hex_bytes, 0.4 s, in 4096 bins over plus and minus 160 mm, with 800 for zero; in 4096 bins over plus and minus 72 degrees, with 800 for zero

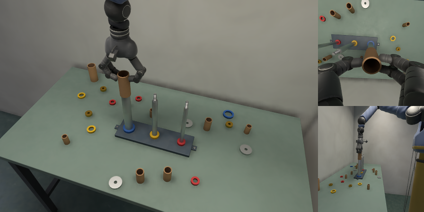R -118 551 687, -1 100 0, -95 -1 30, 35, tips 0 -29 158, 15 27 160, -15 28 160. Base. Camera 859, 2 71 71, 100 -2 0

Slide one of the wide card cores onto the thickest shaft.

7F67F6A16800800800DF1800800800800800800800800800800800800
